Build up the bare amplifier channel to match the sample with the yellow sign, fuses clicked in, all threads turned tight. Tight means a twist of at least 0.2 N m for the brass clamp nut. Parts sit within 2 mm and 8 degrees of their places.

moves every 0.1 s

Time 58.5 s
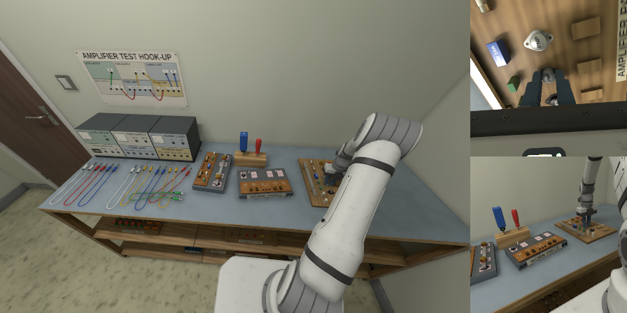C543 R622672382500600501597500475019e581553325

hold
hold
R500494500
R500486500
R500474500
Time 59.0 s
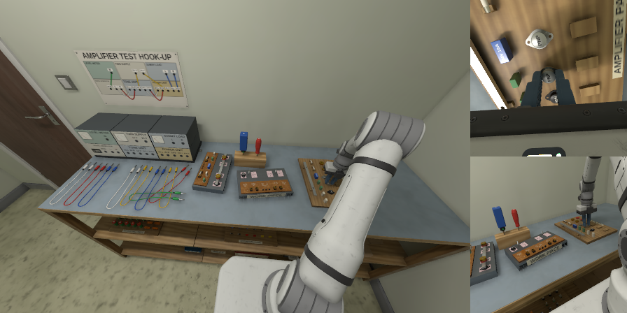C543 R622670382500600500597500475019e580551324

R498465501500501500500
R485464502500506500500
R470469504500512500500
R457482505500517500500
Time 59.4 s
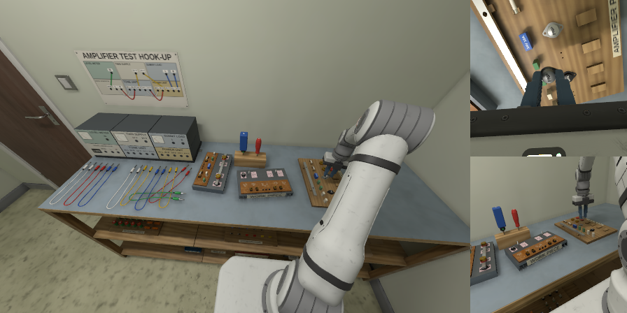C543 R613654384501600501593499463019e574543319

R450494506500521500500
R447499507500522501500
R446499507500521501500
R446500507499522500500
